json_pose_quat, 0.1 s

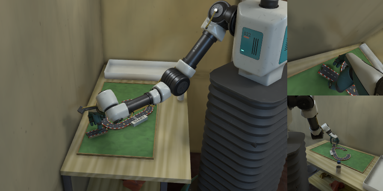R 517 -427 732, 0 0 -100, -19 -98 1, 51, tips 15 14 124, 24 80 125, 6 80 125, -10 40 66, -21 39 60. Base. Camera 1141 624 1636, -55 -65 -52, -76 65 1
{"arm": {"position": [0.517, -0.427, 0.732], "rotation": [0.003, 0.995, -0.098, -0.002], "gripper": 0.051, "thumb": [0.015, 0.014, 0.124], "index": [0.024, 0.080, 0.125], "middle": [0.006, 0.080, 0.125], "ring": [-0.010, 0.040, 0.066], "little": [-0.021, 0.039, 0.060]}, "base": [0.000, 0.000, 0.000]}

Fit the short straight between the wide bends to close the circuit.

{"arm": {"position": [0.517, -0.427, 0.729], "rotation": [0.003, 0.995, -0.098, -0.001]}}
